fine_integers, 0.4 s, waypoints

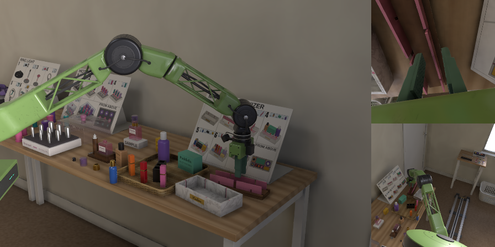R 1064 46 46, 0 0 -100, 56 83 0, 30. Base. Camera 832 -1494 745, 2 95 -31, 100 -2 0
106402,4631,4620,-9174,-30021,45,2961,0,0,0

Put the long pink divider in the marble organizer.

106391,4562,2083,-9176,-30028,41,2961,32,-26,-1
